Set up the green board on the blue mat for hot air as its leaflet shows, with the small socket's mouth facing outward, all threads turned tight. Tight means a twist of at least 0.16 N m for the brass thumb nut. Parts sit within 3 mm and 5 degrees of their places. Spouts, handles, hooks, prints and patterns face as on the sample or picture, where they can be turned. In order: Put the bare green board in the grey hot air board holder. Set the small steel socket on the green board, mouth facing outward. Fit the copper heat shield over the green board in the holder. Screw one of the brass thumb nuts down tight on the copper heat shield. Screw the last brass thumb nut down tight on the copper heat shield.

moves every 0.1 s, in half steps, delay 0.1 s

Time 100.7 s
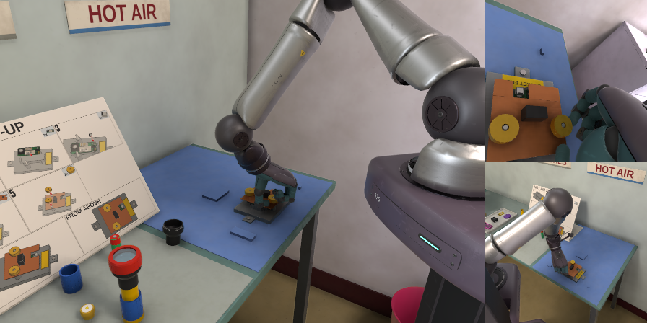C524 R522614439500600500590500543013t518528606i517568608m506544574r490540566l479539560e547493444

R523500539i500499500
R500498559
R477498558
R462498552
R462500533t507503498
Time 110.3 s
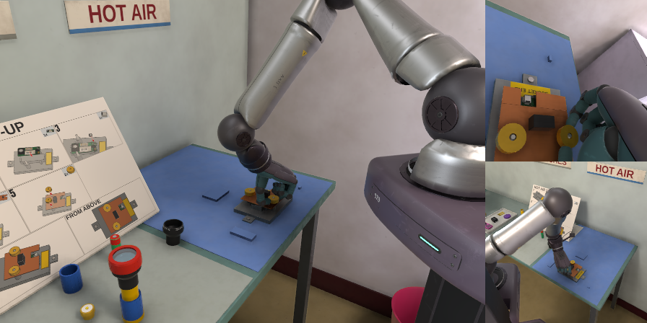C524 R521614443500600500588500548011t514529607i518565607m506545563r490543556l478542551e547492444

R502498499500480500500t500499499
Rt501500499i499501500m500499505r500499502l500500502
Rt502500500i499501501m500498507r500498506l501498505
Rt502500500m500498507r500499504l500499503
Rt502500500m500500506r500497504l501498505
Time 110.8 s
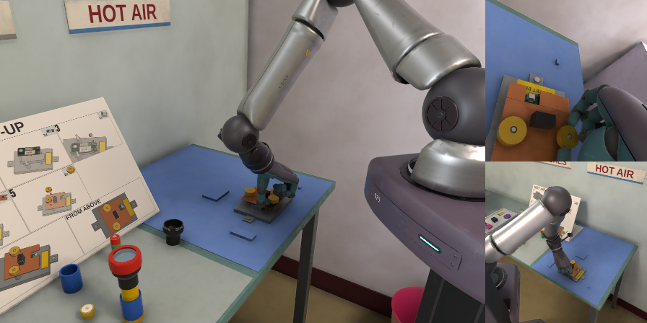C524 R521614443500600500582500558014t515526607i517568607m506543568r490541560l478541555e547491443

Rm500501504r500498504
Rm500501503
Rt501505500i501495500r500501503l500500502
Rr500501502
Rt500503500i500495500
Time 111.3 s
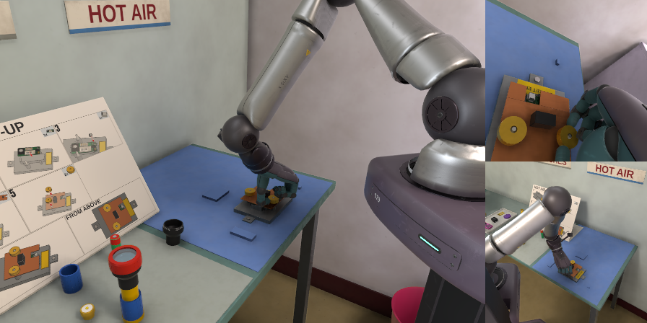C524 R521614443500600500582500558011t517528607i518565608m506544574r490540565l479539559e547491443

Rt500500499i500499499
Rt501505497i501495497m500500498r500500499l501500498
Rt501510495i502491495m500500497r500500497
Rt501511495i502490495m500500497l501500497
Rt501511496i501489496m500500497r500500497
R500498500501506502500m500500497r500500497l500500498
R502498499501518502500m500500497r500500497l500500498
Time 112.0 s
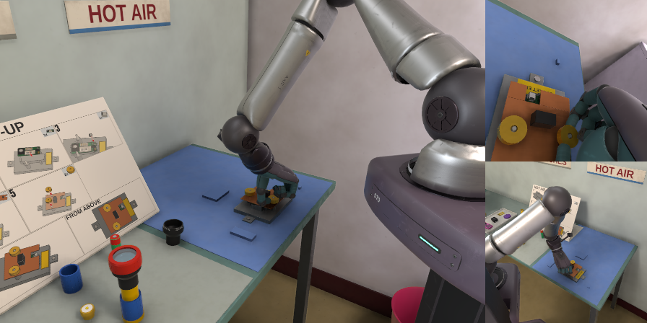C524 R521614443500600500582500558009t517529606i518563607m506544570r490540563l479539557e547491443

R502498499500534500500i502489495m500500497r500500497l500500498
R501498497500546500500
R501500497500556500500m500500497r500501497l500501498
R501500497500562500500e512522517
R501500497498560501500
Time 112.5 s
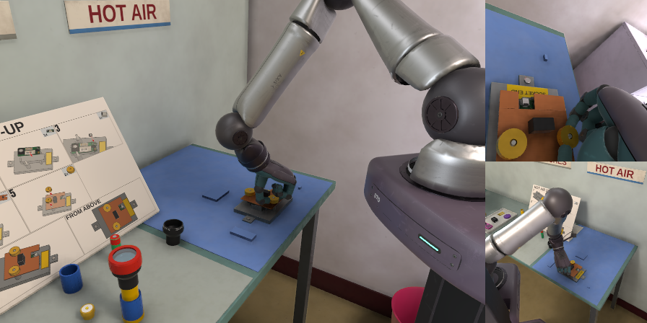C524 R521614443500600501592500538008t514530607i518563608m506544566r490540559l479540553e547492444

R501498497498550501500t506511495m500501498r499501499l500501498
R501498497500490500500
hold
Rr500502499
hold
